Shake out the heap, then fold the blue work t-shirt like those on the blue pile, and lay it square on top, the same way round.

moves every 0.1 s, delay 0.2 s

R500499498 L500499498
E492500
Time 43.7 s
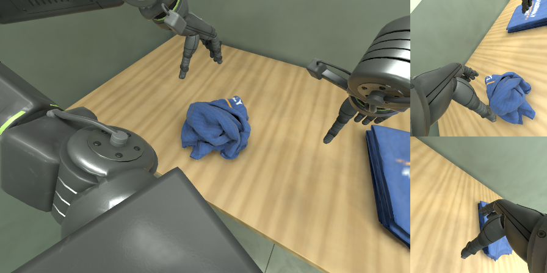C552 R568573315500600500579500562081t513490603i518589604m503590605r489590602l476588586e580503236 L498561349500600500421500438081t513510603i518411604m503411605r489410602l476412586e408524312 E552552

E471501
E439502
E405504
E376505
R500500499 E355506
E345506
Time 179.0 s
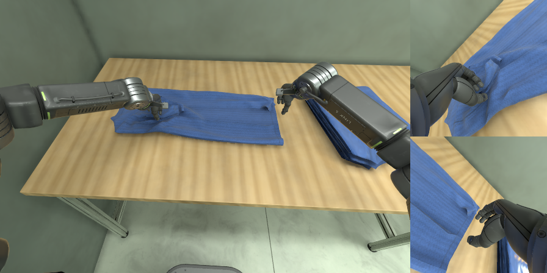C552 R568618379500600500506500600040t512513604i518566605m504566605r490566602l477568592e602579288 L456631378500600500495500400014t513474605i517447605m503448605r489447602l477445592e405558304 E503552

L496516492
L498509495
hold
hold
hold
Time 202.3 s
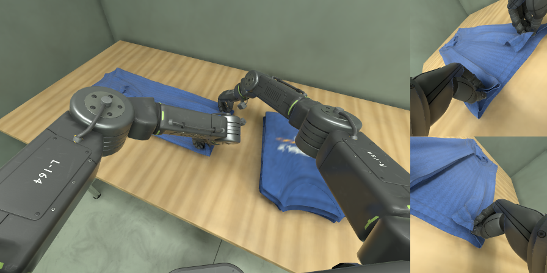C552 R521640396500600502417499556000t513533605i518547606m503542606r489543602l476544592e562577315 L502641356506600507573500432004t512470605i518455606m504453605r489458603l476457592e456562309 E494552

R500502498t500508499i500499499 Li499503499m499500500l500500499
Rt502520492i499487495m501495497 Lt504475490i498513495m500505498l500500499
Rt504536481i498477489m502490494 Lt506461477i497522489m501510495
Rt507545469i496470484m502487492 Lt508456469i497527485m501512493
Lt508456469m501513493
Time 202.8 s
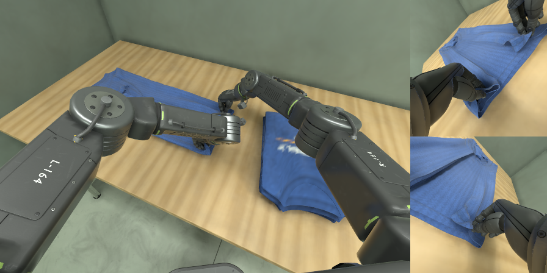C552 R521640396500600502417499556000t513537605i518547607m503539605r489538602l477540592e562577315 L502641356506600507573500432000t511468605i518456606m503456605r489461603l477460591e456562309 E494552

Rt508533475 Lt508457470i497526485
Rt508524480i497479487m501494496
Rt508523481
hold
Ri497480488
R500499498
R500495498 L500501498t506465479i498519490m501508496r500497500l499497501
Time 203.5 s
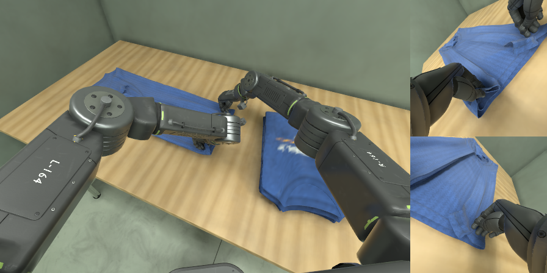C552 R521641395500600502417499556000t511555598i518538604m504532602r489538602l477540592e561577315 L502641356506600507573500432000t511467605i518457606m503455605r489461603l477460591e456562309 E494552

R500491498i497480488r500501500 L500499498t503481492i499509495m500504498r500496500l499496501
R500489498501500501500t505511492i498489494m500502500r499507501l498506501 L501495498501501501500t501503499i500493500m500495500r499488501l500489500
R502488498502500503500t503486504i500508501m498520505r499517502l498518502 L502491497502502503500t501512500i500487499m500488500r499482501l500484500
R504487496503500505500t501463507i501527502m498530504r500525500l499524501 L504485496504504505500t502521500i500480499m500483500r500483500l500482500e509483500
R506486494504500507500t501457507i500524502m498530504r501522499l502522499 L506481495505505507500t501523499i500479499m500483500r501486499l500485500e517477500
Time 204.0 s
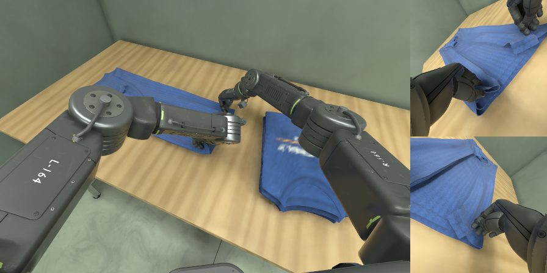C552 R521638395500600502417499556000t511554598i518539604m504533602r489542603l475543593e563576315 L502640355505600507573501432002t511467604i518453606m503452605r488453603l476453592e456562308 E494552

R508491493504499508500m499526505 L507486493506506508500t500514500i500488500m500488500r501491499l500488500e520477498
R508498492504499509500i499515500m501515501r500507499l502507498 L508495491506506508500t500505500r501492499l501492500e522487497
R506506494503499507500t500491500 L505505493505504506500
R503512496502500504500 L502511496i500501500
R500510497 L500510498r500499500
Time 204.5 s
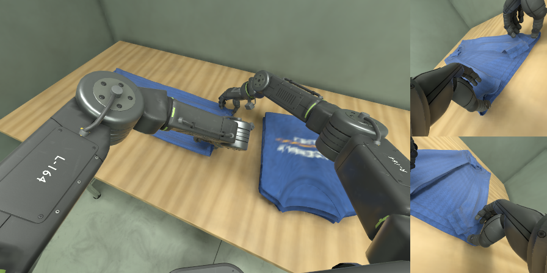C552 R523636394490599507417487555040t513513604i518565606m503565605r489567602l477569592e572578312 L505636354496599514567513427045t513490604i518432605m504432605r489434602l477431592e461555308 E494552

hold
hold
hold
hold
R500500499 L499500499
R500502498 L499502499
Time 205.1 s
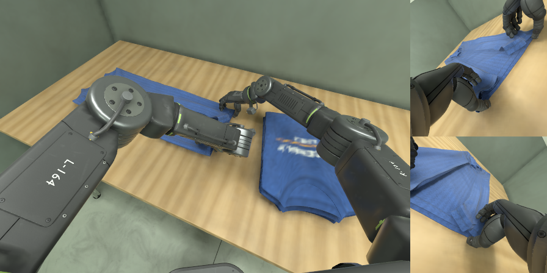C552 R524639393487599508418485555044t513511604i518568605m503568605r489568602l477570591e574581311 L505639353495599516566516427044t513489604i518432605m504432605r490432602l477430592e464556307 E494552

R500504498 L500504498
R501505497 L501505498
R501506497501501500500 L501506498
R501506496 L500506498
R501505497 L500505498
